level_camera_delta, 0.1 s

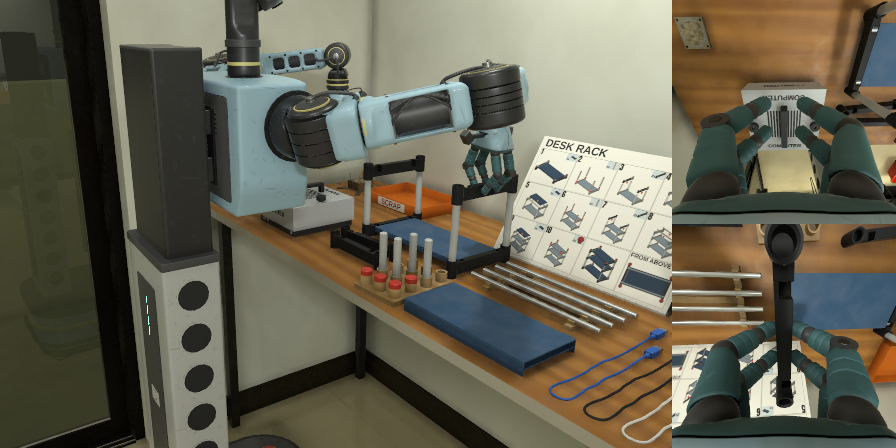R 323 325 1265, -4 100 6, -57 -7 82, 10, tips 19 -13 130, 19 13 130, -19 13 130, -19 -13 130. L 6 298 1642, 1 100 0, 55 0 -84, 25, tips 19 21 131, 19 -21 131, -19 -21 131, -19 21 131. Base. Camera 1297, 0 31 95, 100 -1 0

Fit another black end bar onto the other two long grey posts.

R500508500500500500490t500517492i500474485m500476487r500525487 L500500500500500500501t500499500i500501500m500500500r500499500 B500500500
